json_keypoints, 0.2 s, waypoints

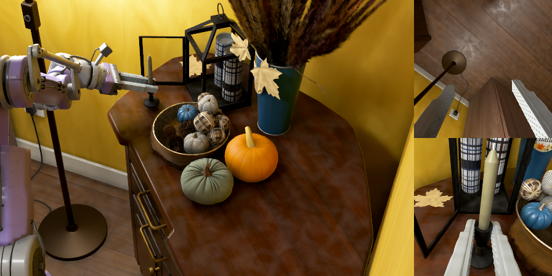R 433 -634 72, -12 -92 -38, -99 13 0, 21. L 531 -87 261, 0 0 -100, 0 100 0, 80. Camera -895 -207 1235, 66 -29 -70, -39 -92 2
{"right": {"points": [447.9, -523.6, 117.3, 453.3, -636.5, 72.2, 412.8, -631.1, 72.2]}, "left": {"points": [530.6, -86.8, 381.0, 530.6, -36.9, 261.0, 530.6, -136.9, 261.0]}}

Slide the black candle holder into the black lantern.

{"right": {"points": [430.2, -592.0, 117.5, 425.1, -703.5, 72.2, 405.3, -700.7, 72.2]}, "left": {"points": [530.6, -86.9, 381.0, 530.6, -36.9, 261.0, 530.6, -136.9, 261.0]}}
